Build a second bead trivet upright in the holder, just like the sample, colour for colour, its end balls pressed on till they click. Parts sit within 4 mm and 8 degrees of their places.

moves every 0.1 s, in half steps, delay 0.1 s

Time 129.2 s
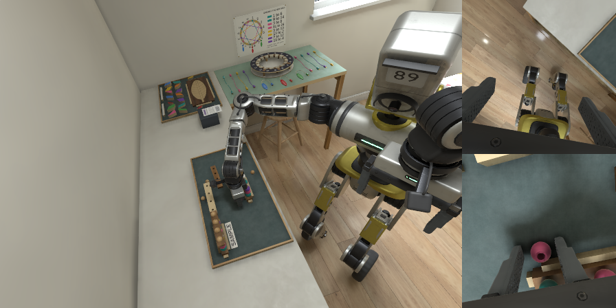C546 R476721386500600500473500596042e493641451 L563611307500600500432500574110e632576309

hold
R500498500498500501477
hold
R500500500500500500500
hold
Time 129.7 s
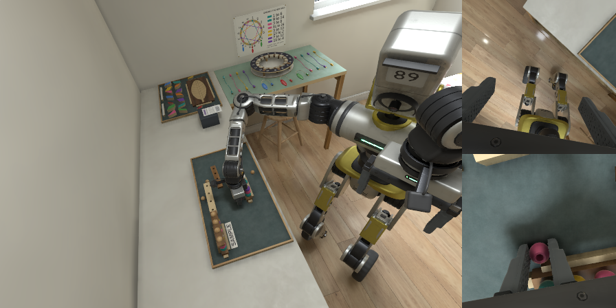C546 R476721386500600500473500596025e493641451 L563611307500600500432500574110e632575309

R500500500
R500500500500500500492
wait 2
R500482500
R501458502500502500500
R502426506500514500500
R501404512500526500500
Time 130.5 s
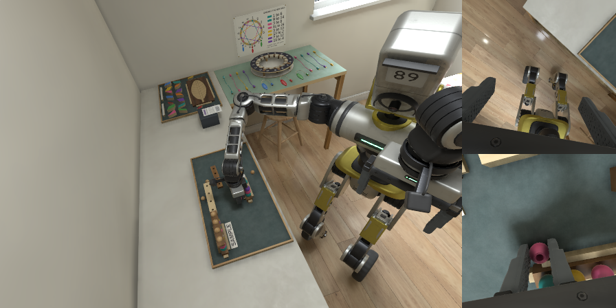C546 R476717386500600500473500596024e494640452 L563611307500600500432500574110e632576309

R501392519500542500500
R504390527502554499500
R505402535502562499500e518474534
R507422542502564499500
R508452550500564500500
